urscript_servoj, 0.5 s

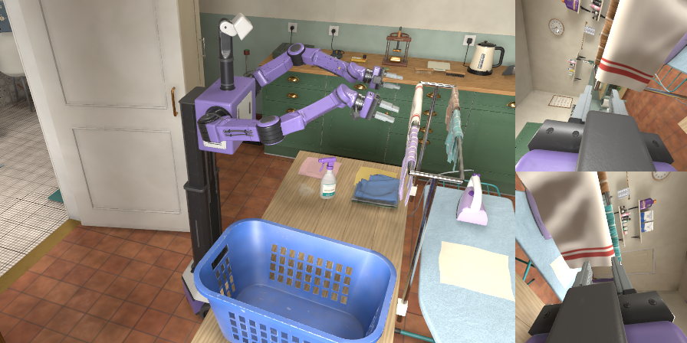R joints 103 21 93 73 -129 -70 2, 768 -88 1339, 97 -3 -23, 23 -8 97, 38. L joints 126 39 56 82 -135 -41 14, 774 253 1349, 99 3 -13, -12 -11 -99, 34. Torso joints 842. Base. Camera 733 -1700 2032, -26 81 -53, 95 30 -1
servoj([1.7981, 0.3717, 1.6168, 1.2698, -2.2441, -1.2159, 0.0422]) # right
rq_move(152) # right
servoj([2.2035, 0.6825, 0.9800, 1.4313, -2.3484, -0.7140, 0.2450]) # left
rq_move(164) # left
set_torso([0.842])
set_base([0.000, 0.000, 0.0000])

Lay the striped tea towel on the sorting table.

servoj([1.8079, 0.3321, 1.5678, 1.1586, -2.3487, -1.0097, -0.0771]) # right
rq_move(163) # right
servoj([2.1839, 0.5190, 0.9245, 1.2390, -2.2348, -0.5618, 0.0334]) # left
